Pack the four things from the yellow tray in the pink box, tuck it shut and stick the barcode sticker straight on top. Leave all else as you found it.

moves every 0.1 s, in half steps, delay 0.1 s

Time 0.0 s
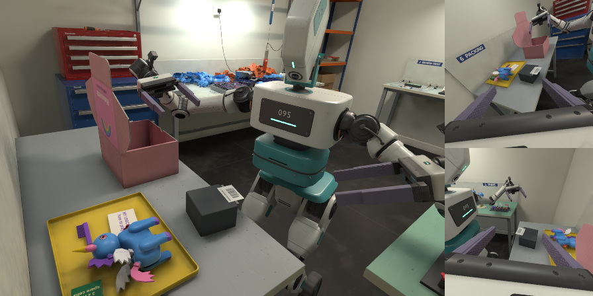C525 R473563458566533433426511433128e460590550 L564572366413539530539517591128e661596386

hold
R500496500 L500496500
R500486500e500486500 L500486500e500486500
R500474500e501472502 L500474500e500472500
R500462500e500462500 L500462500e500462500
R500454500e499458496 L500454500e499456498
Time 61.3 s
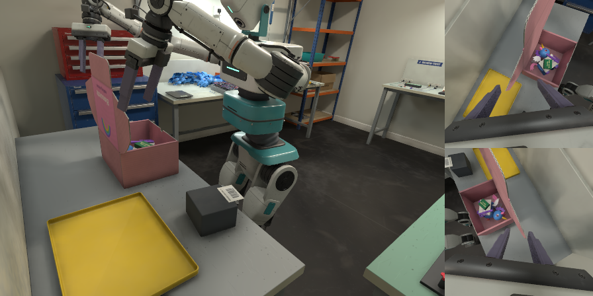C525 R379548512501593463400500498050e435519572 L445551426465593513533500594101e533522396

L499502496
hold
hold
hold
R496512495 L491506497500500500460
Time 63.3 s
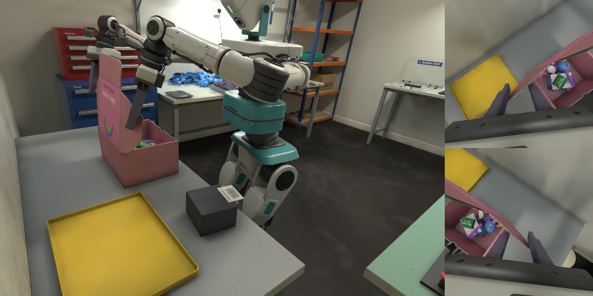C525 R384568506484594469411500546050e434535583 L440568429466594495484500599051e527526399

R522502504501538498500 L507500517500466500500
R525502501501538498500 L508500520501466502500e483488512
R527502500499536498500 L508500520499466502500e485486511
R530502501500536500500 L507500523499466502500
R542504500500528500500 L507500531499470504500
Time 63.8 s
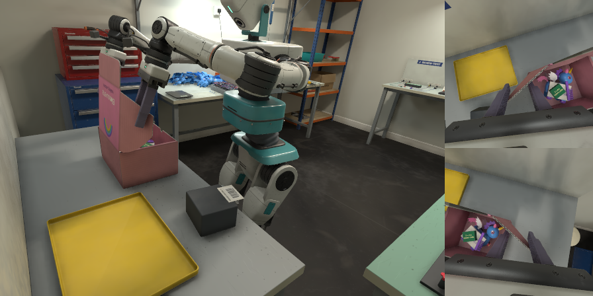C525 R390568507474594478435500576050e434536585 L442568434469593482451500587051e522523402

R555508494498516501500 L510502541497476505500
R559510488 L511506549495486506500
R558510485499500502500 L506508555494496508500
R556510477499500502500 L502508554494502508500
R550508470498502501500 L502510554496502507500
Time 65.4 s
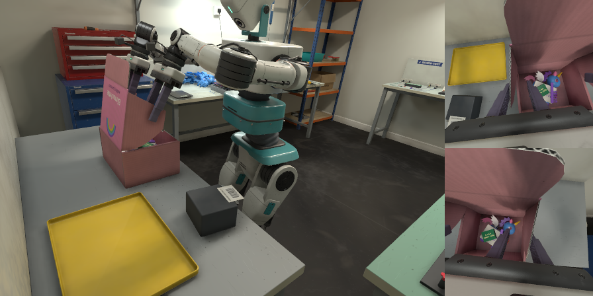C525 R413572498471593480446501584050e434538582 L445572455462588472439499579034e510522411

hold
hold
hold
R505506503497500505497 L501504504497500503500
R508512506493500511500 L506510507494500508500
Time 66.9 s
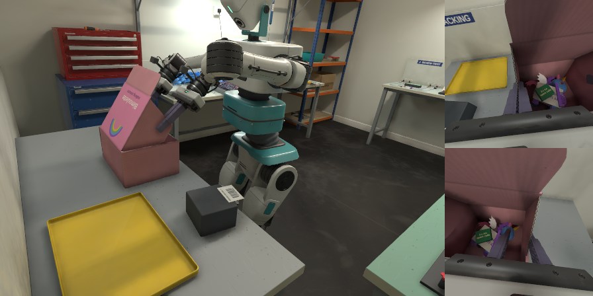C525 R420584504442571459443502582047e441551603 L451583459437563454440499580002e503519419

R519450521503488503500 L507524502486502515500e468496547
R521436529506474505500 L505518503489502512500e476504537
R521432535508468506500 L502510501495500506500e487504521
R518434538510466505500 L502504501
R517436537510464505500
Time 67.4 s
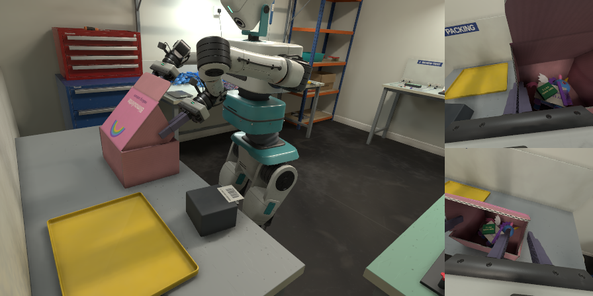C525 R426569512447569451428495570047e444542614 L453588460430550449441500581002e496518429

R516438531510464505500
R511436524508466506500
R512436517508466506500
R511440507509466508500
R508444498507464508500
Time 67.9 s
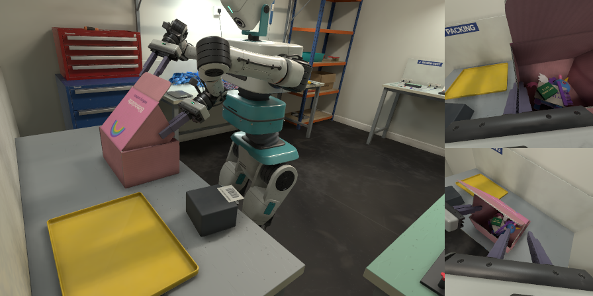C525 R430551519461571441410485541047e452533627 L453588460430549449441500581002e496518429

R507448488505464509500
R504452480505466511500
R503456470505466511500
R502462460503466511500
R500470450502466512500
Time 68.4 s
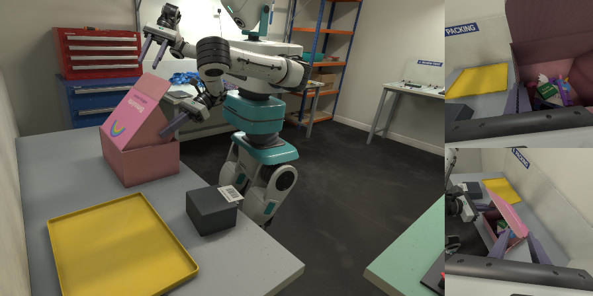C525 R431537513476571434404475508047e448530622 L453588460430549449441500581002e496518429

R498480446502466512500
R495490443502466512500
R495498441502466512500
R495506441503466511500
R495514443505466509500
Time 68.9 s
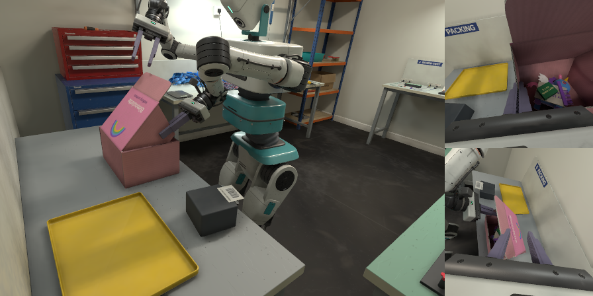C525 R431533500489571430408465479047e440530607 L453588460430549449441500581002e496518429

R497524449505466509500
R497528455505468509500
R498522465505472509500
R501514477502478508500
R502508487501490504500
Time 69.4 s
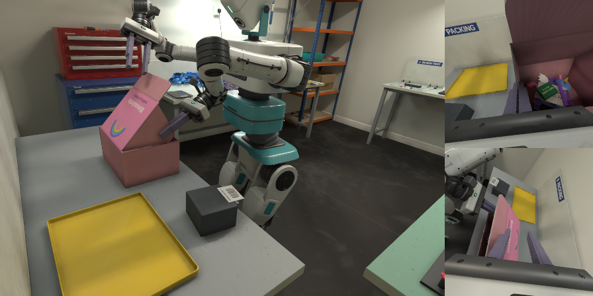C525 R430539486505574433423460450047e435532592 L453588460430549449441500581002e496518429

R500506492
R499502496500500500500
hold
hold
R506508505
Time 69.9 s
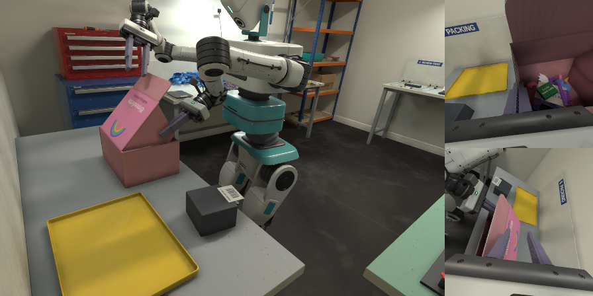C525 R430540484507575434426460446047e435532590 L453588460430549449441500581002e496518429

R514518511
R522524516
R527528521499500502500
R527532521
R524536518e510512533
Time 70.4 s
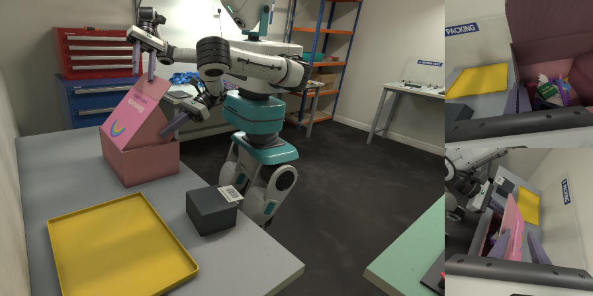C525 R434545487506575434426458447047e436535595 L453588460430550449441500581002e496518429

R517542514
R511550509
R501556502
R492554494503500497500
R482548489505500496500
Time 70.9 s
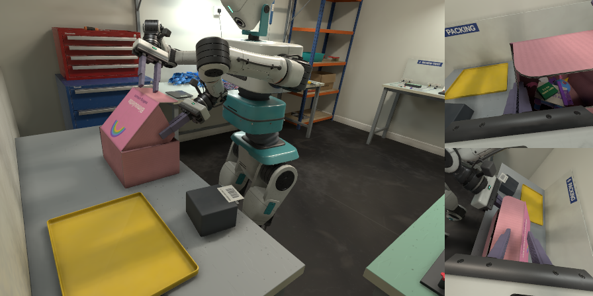C525 R438557490506574433426458447047e439540602 L453589460429549449441500581002e496518430

R474544483505500496500
R471542480508500491500
R473540481511500486500
R476532484512500486500
R479522487513500488500
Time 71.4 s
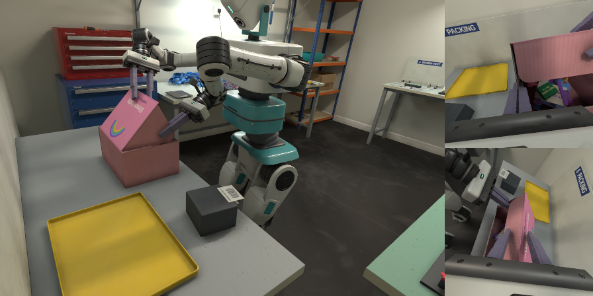C525 R432567486514577438423469444047e437544596 L453588460430549449441500581002e496518429

R487512491
R493508496502502499500
hold
hold
L501500502500500500522
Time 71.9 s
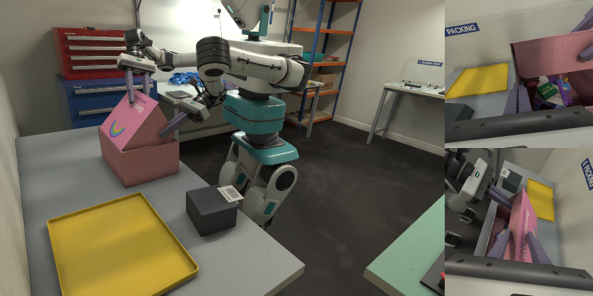C525 R431568485517579442422475443047e436544591 L453588460430549448441500581002e496518429

hold
hold
R498502499500500500500 L500500500502502501500
hold
hold
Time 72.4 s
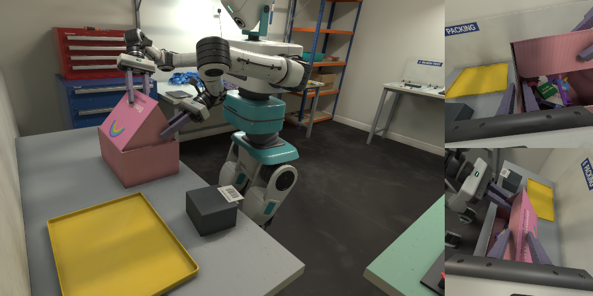C525 R431568485517579442422475443048e436544591 L453588460430550449441500581021e496518429

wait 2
L500500500
L506496505e497492511
L516490512499500498500e494480516
R498502499 L532478524505500490500e502454520
R498504499499500502500 L546468534514500483500e514434512
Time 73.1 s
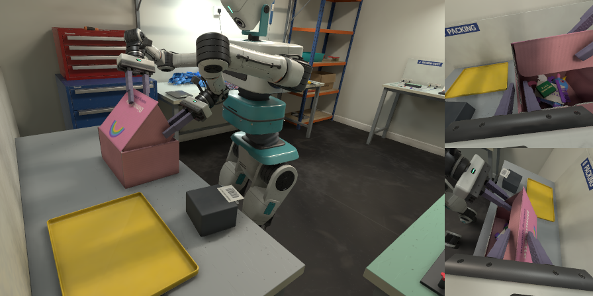C525 R430568485517579442422475443047e436544591 L456587462430551449441500581024e496516431

R503510503496500507500 L548466536520500482500e523446493
R511520507491500513500 L539472532524502482500
R514532512485500519500 L523484520526504484500
R519542513483500526500 L507496510530508483500
R519548513481500529500 L504502505533510484500
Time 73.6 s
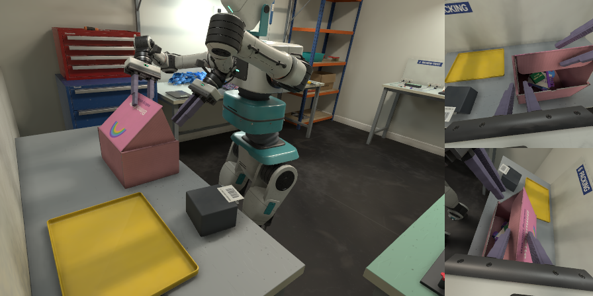C525 R433573487508575434426461446048e439547599 L466580470439571464443492582024e503505426

R517550514479500527500 L507504502533510484500e567530419
R516552512479500527500 L508504500531510484500
R514550511481500527500 L509504495529510487500
R509540508486500523500 L509504495526510490500
R506528505490500516500 L509504495520508492500
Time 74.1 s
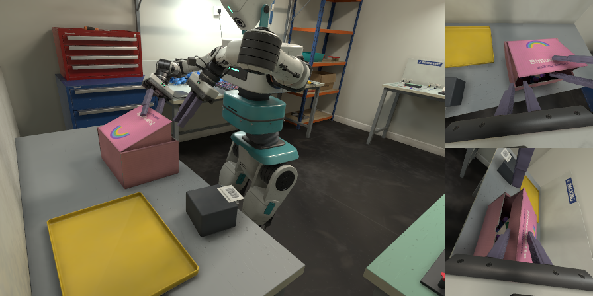C525 R438586490489560421440433457048e449555616 L468580470448585494449475582024e522512404

R503516503496500507500 L505502496511504495500
hold
R500502500
hold
R500502500501498498512 L502500499502500499500
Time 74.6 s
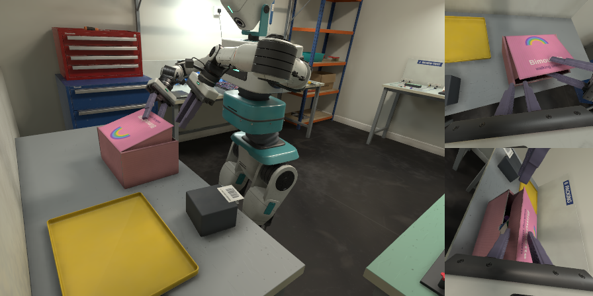C525 R438588490486557419444428459048e452558619 L469581470451587501450471582024e530515399

R503502503506498492500 L505502496510502497500
R506502505512498486500 L511504495517506495500
R505500503516498478500 L517506488525510492500
R505500503519498473500 L523508485531512493500
R505502503522498470500 L526508482534512494500
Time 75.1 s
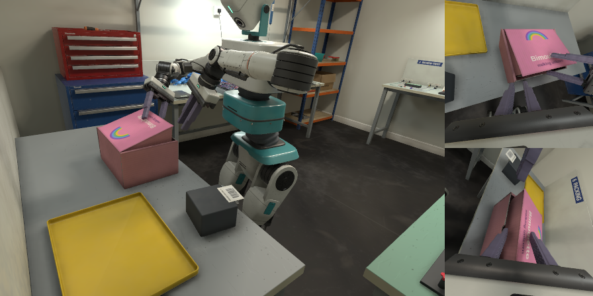C525 R439588491495566425436440452061e449556617 L472581468455588517453461579024e540519394

R505502503522498470500 L532508480536510493500
R505504503522500470500 L534510475536510495500
R504506501522500470500 L536512473535510500500
R504506501525500472500 L539512469534510502500
R502506501523500472500 L541512464534510502500
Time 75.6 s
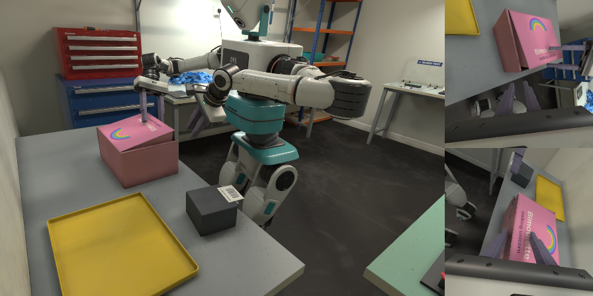C525 R440589492514577438424468443060e443553606 L480584462461579547458439567024e570530390

R502508501522500470500 L547514461535508504500
R500510500522500470500 L550514458536504508500
R500508500523500472500 L553514453536502510500
R499510498522500475500 L553516448535502510500
R499512498515502481500 L559520445533498513500
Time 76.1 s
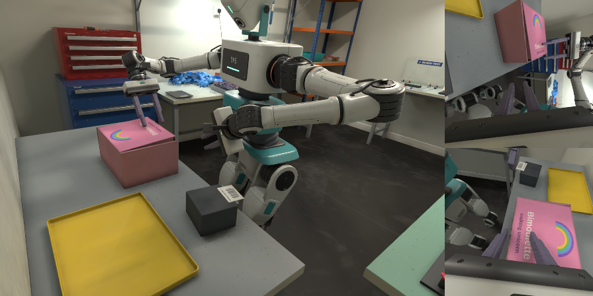C525 R441591492540582458421507439060e438552592 L494588448459553574466416542024e593533396

R499514498509502489500 L562522442534494515500
R498512501505500494500 L563522437530490516500
R498510501e501504496 L564524435528488517500e516504510
R500508500e499494502 L563526433524484518500
Re499494502 L561526433522478518500
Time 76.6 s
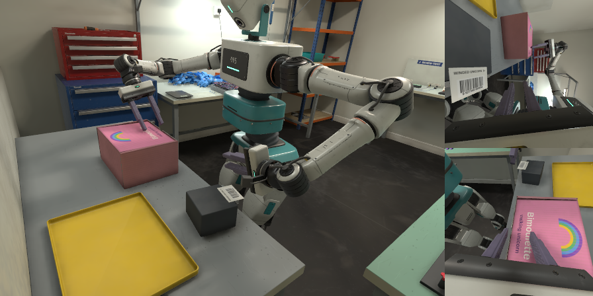C525 R441593492546580463422517440060e437552586 L510594433448526581476404515024e602532400

L560528436519474515500
L554528438515472514500
L547528442508468514500e478502488
L542526446505466511500e479506487
L534524454502466506500e487506491
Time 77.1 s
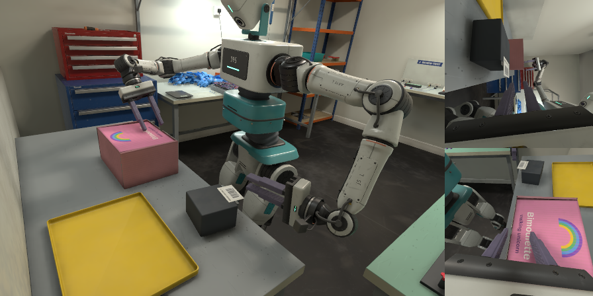C525 R441593492546581463422517440060e437551586 L528602413423503564491401494024e599534399

L526524461497464505500e495504497
L515522468494464502500e505496503
Re498500499 L505520475491468497500e509486503
L492514488486476494500
L484510496485484492500
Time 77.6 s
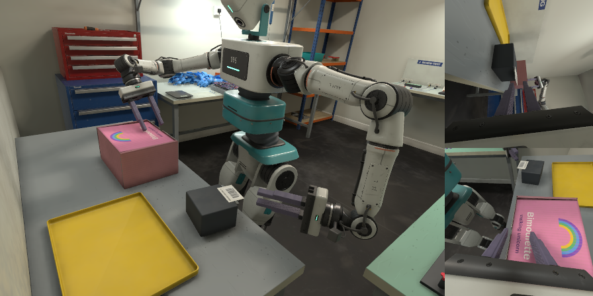C525 R441593492546581463422517440060e437551586 L533608404408503540495400496024e598534398

L489504499490492495500
hold
hold
hold
R500490500 L481502508
R496476499 L464502513
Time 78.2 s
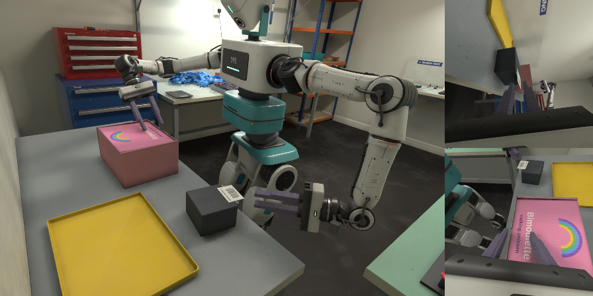C525 R441593492546581463422517440060e437551586 L531609404406509532491400503024e601530400

R480466498499500502500 L464502513
R464466498496500507500 L470502511
R449472497491500511500 L472502511
R436480494489500512500 L473502508
R429484494489500514500 L483502505
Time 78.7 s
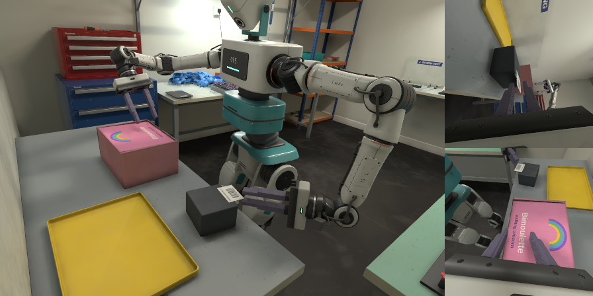C525 R435587492543581461421513440060e436547585 L522609407406509532492400503024e600531399

R432486496489500514500
R443488496491502513500
R457490496495502510500
R477496499497500505500
R492500500
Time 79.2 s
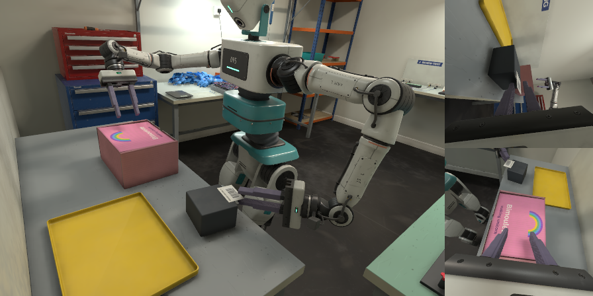C525 R417582491533582453420497440060e435544583 L520610408406509532491400503024e599532399

hold
hold
L500500500500500500476
hold
hold
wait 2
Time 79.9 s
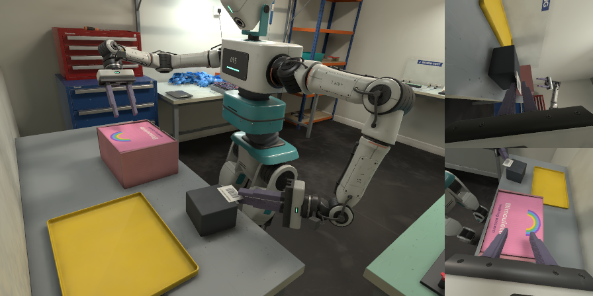C525 R416582491532582453420497439060e435544583 L520610408406509532491400503006e599532399

hold
hold
hold
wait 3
L500498500
hold
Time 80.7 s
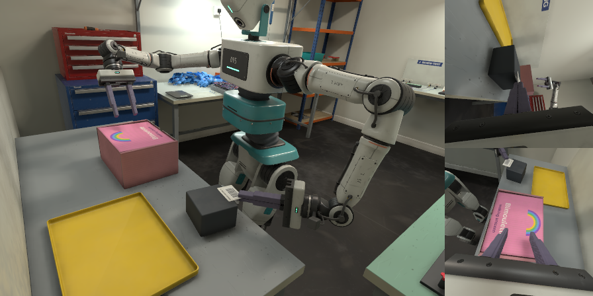C525 R416582491532582453420497439060e435544583 L520610408406509532491400503000e599532399

L500496500
L500494500
L500494500
hold
hold
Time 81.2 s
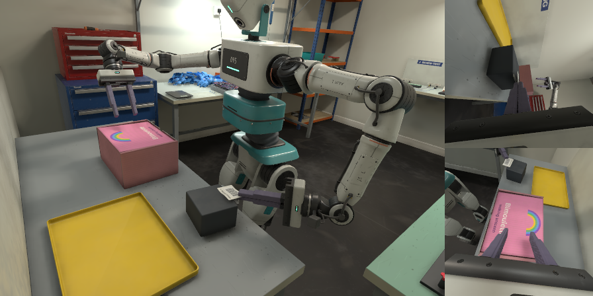C525 R416582491532582453420497439060e435544583 L520609408406509532491400503000e600531399

hold
R500500500500500500460 L504486501
R500500500500500500460 L507472504
R500500500500500500460 L503462510
R500500500 L493456517499500498500
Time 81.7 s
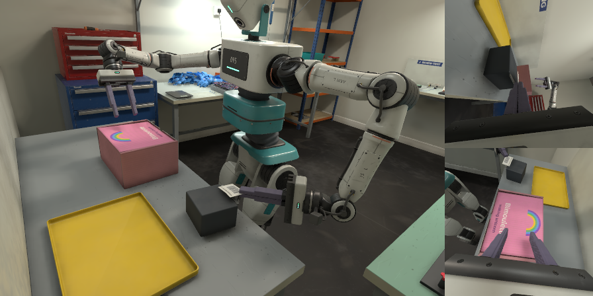C525 R416582491532582453421497439060e435544583 L520606408406509532491400503000e602528401

R500500500500500500462 L462454532499500496500
L433456547498502494500
L420458553500502492500
L418460554500502492500
L418460554500502492500
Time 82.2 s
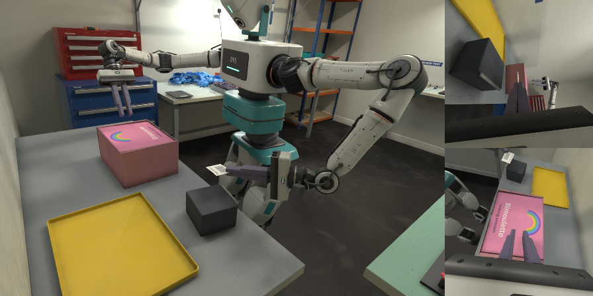C525 R416582491532582453420497439020e435544583 L508593418406514532487401504000e609520406

L421458555500502492500
L421460557499502490500
L419462558499504490500
L419462558500504492500
L424464554500502492500
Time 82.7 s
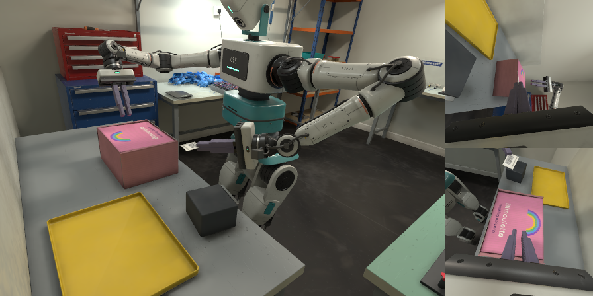C525 R416582491532582453420497439014e435544583 L485582434409522535478403505000e607522404

L450476536500502494500
L476488518
L486494508
L488494508499500498500
L488494508
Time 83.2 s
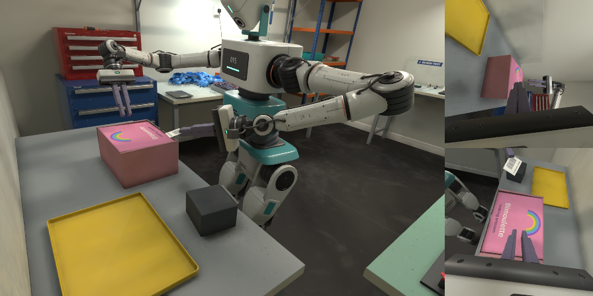C525 R416582491532582453421497439014e435544583 L473577443411526536474404505000e600529399

L488494510
Re500498500 L489496512501500498500e493520496
Re500496500 L488496510e493524498
L486494510e489518497
L487494512499500498500e488512495
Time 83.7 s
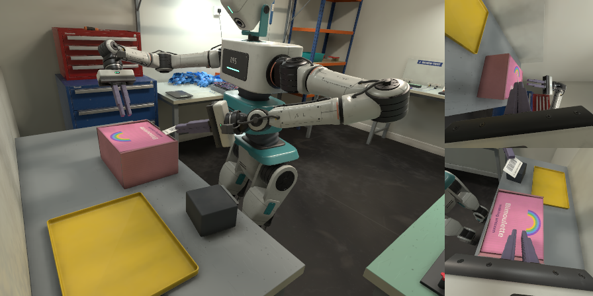C525 R416582491532582453421497439014e435544583 L470575445411528536472404505000e598533398

L486494510499500498500e486508494
L486494510499500498500
L484494515499502496500
L479492519499500496500e461484482
Re500502500 L473490521499498496500e450480480
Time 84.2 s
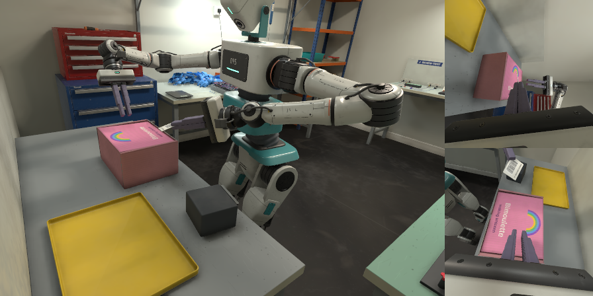C525 R416582491532582453420497439014e435544583 L466574449412531537469405506000e592535396

Re502506501 L472488523e444472481
L470488524499500496500e441474484
L465488529498498494500
L447492547498494492500
L432492565495490491500
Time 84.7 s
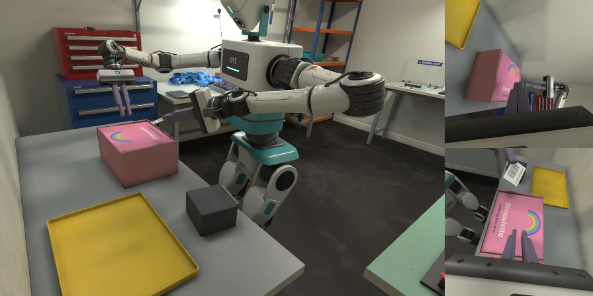C525 R416582491532582453420497439014e435544583 L459571455413534536466406507000e576528391

L425504571493482490500
L428520568489476491500
L434536558488472495500e317498564
L445546546489472497500e347514569
L467540529491482498500
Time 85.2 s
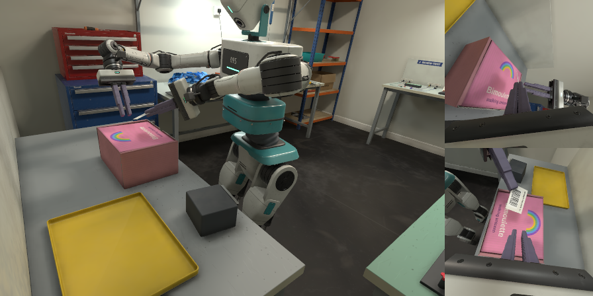C525 R416582491532582453420497439014e435544583 L440573472412543519457410507000e529522398

L487530512496490499500
L496518501
L498512501
hold
hold
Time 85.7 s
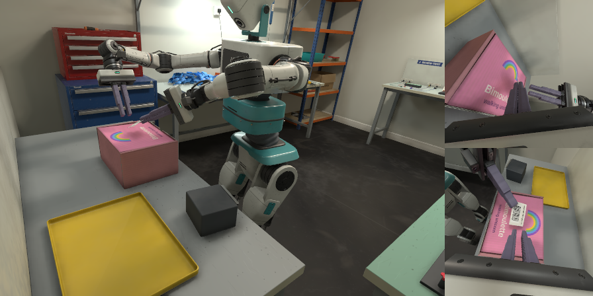C525 R416582491532582453420497439014e435544583 L433582477411545506455411506000e515527406

hold
R510506493 L500516500495502504500
R520512483 L499532502492504509500
R528516475 L499536502494504508500
R531520472 L500530500497502505500
